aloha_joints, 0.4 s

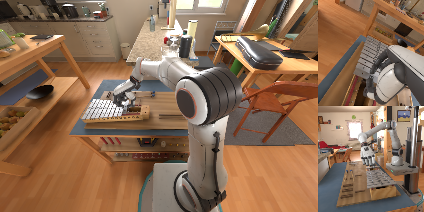R joints -26 16 96 22 74 -97, 477 374 827, -17 1 -98, 4 100 1, 6, tips 24 47 155, 26 84 157, 9 64 88, -14 61 80, -31 59 72. Torso joints 284. Base. Head 0 48. Camera 20 158 1349, 67 0 -74, 0 -100 0
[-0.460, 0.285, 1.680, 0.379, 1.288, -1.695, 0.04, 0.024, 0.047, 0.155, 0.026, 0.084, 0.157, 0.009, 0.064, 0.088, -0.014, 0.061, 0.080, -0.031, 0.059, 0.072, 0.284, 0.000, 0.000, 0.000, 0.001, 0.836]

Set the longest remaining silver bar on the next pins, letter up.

[-0.463, 0.287, 1.683, 0.391, 1.272, -1.686, 0.00, 0.026, 0.059, 0.150, 0.027, 0.073, 0.151, 0.009, 0.064, 0.089, -0.015, 0.061, 0.080, -0.030, 0.059, 0.072, 0.284, 0.000, 0.000, 0.000, 0.003, 0.837]
